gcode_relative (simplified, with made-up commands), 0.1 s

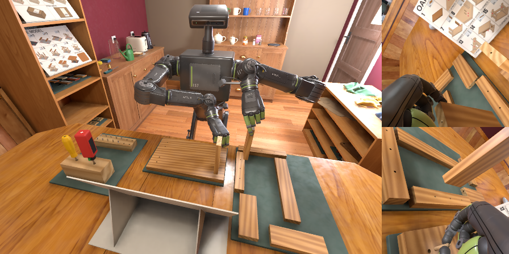R 364 132 830, 20 -3 -98, 68 73 12, 0, tips 18 36 106, 19 53 108, 6 44 67, -10 41 59, -22 41 54. L 425 246 1000, -1 29 -96, -100 -1 1, 37, tips 16 -10 125, 15 -82 126, 6 -44 67, -10 -42 59, -22 -41 54. Base. Camera 1055 164 1397, -81 -20 -56, -24 97 0

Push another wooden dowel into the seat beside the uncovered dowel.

T1 G91 G1 X-1.5 Y-0.1 Z-2.8
T1 M100 (middle) 0.0 0.0 -0.9
T2 G91 G1 X0.0 Y0.0 Z0.0 A0.0 B0.0 C0.0 S22.6
